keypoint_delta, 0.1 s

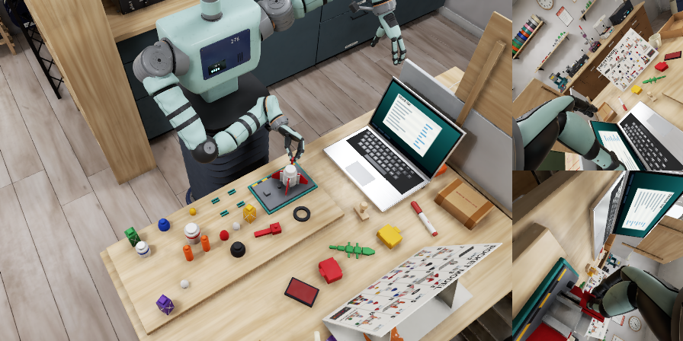R 105 1157 922, -8 44 -90, 100 -1 -9, 0, tips 14 35 104, 18 45 106, 5 45 105. L 367 814 1045, 0 100 0, -56 0 83, 81, tips 13 10 103, 18 -89 104, 3 -90 105. Base. Camera 1254, -2 80 60, 100 2 0

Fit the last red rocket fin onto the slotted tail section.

R500503500496500501505500500t504533480i498475486m499488494 L500500500500500500500500500 B500500500
